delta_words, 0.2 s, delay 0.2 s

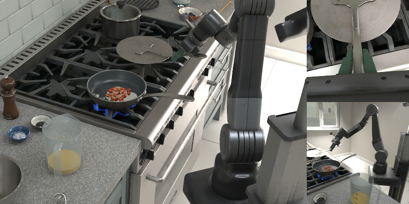R 146 970 1704, -48 82 30, 52 0 85, 20. Camera 1086, 3 57 82, 100 -6 0

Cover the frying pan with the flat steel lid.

R left 1 up 2 near 2 tipaway 1 ccw 1 tipleft 1 close 20
